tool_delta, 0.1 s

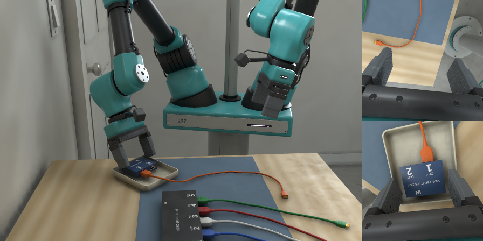R -119 442 919, 36 87 -34, -68 -1 -73, 79. L 203 305 924, -29 96 -1, -6 -1 100, 94. Camera 483, 0 35 94, 100 1 0

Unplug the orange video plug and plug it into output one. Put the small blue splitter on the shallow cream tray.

R516492462500500500515 L500500500500500500500
